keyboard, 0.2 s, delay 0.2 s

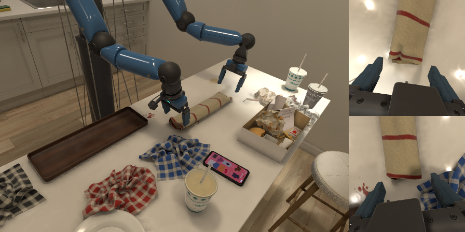R 60 566 706, 20 96 21, 73 0 -68, 94. L 327 570 985, -20 96 -21, -73 0 68, 94. Base. Camera 1560, 6 63 78, 100 -9 0

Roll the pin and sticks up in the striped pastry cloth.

R> d3 f11 w4 k3 j3 L> a4 f10 s4 i3 l3
